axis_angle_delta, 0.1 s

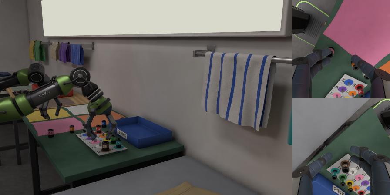R 429 -310 121, 0 1 -100, -81 59 0, 38, tips 0 -28 145, 12 27 146, -12 27 146. L 358 152 103, 0 1 -100, 89 45 1, 44, tips 0 31 145, 12 -30 147, -12 -30 147. Base. Camera 41 -1241 487, 53 82 -21, 84 -54 0

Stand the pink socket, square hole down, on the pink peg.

right position: -2.5 -3.7 0.7; rotation: -0.16 0.19 -0.97 2.6; gripper: 3.8; thumb: 0.0 0.0 0.0; index: 0.0 0.1 0.0; middle: 0.0 0.0 0.0
left position: -1.5 -2.9 -1.2; rotation: -0.09 0.32 -0.94 1.3; gripper: 4.4; thumb: 0.0 0.0 0.0; index: 0.0 0.0 0.0; middle: 0.0 0.0 0.0
base: 0.0 0.0 0.0
